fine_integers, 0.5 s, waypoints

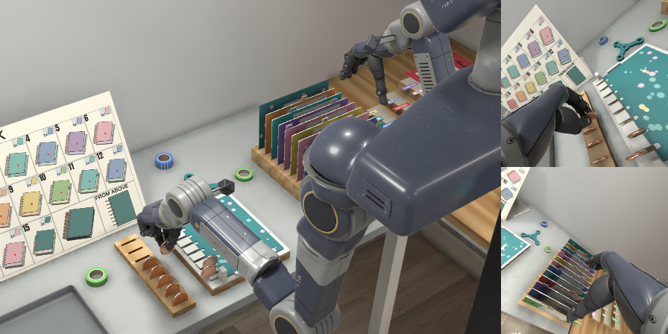R 482 -220 1127, 0 0 -100, 100 0 0, 96, tips 15 -12 123, 21 106 124, 4 106 125, -13 107 122, -28 104 102. L 533 241 884, 0 0 -100, -100 1 0, 0, tips 15 -40 124, 23 -55 125, 6 -54 125, -9 -40 59, -21 -40 54. Base. Camera -526 851 2049, 62 -48 -62, -59 -81 3
48174,-21958,112665,-22197,-22203,34,9600,1494,-1194,12309,2111,10564,12424,394,10617,12530,-1255,10667,12163,-2816,10435,10223,53314,24123,88375,-22105,22238,1,0,1493,-3970,12437,2304,-5494,12547,610,-5430,12531,-943,-4021,5943,-2108,-4012,5362,0,0,0

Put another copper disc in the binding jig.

48190,-21991,112667,-22203,-22206,31,9600,1493,-1192,12310,2113,10562,12425,394,10616,12531,-1256,10666,12164,-2816,10434,10224,49786,19492,86783,-22128,22286,28,0,1593,-5570,11738,2171,-4761,12270,554,-4650,12141,-1039,-4192,5656,-2104,-4104,5201,4,7,2
